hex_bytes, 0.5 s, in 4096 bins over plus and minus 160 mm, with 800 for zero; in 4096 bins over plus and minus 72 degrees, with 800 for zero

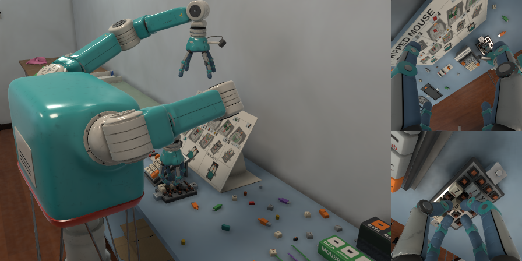R -77 651 1161, 1 100 0, 50 -1 -87, 21, tips 0 -17 123, 17 0 123, 0 17 123, -18 0 123. L 9 296 1336, 0 100 0, 57 0 -82, 126, tips 0 73 123, 73 0 123, 0 -73 123, -73 0 123. Base. Camera 702, 0 37 93, 100 -1 0

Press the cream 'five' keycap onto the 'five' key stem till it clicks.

8017FB7FD800800800F488008548007B28008048007A8803847800802800800800800800800000800800800800800800800800800800800800800800800
